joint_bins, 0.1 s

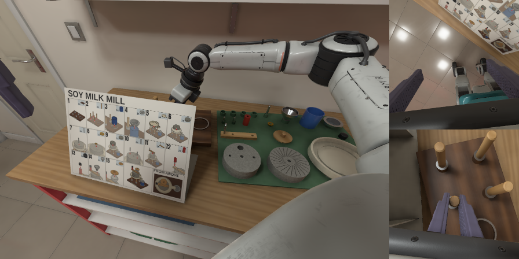R joints 101 47 -106 87 95 -58 8, 608 -219 115, 36 23 -90, 54 -84 0, 19. L joints 146 27 -116 86 -43 98 -129, 415 145 373, 0 0 -100, 0 -100 0, 128. Torso joints 401. Base. Head -30 43. Camera 141 -41 496, 63 -37 -68, -50 -87 0

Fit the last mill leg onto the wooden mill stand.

128 128 128 128 128 128 128 67 128 128 128 128 128 128 128 255 128 128 128 128 128 128
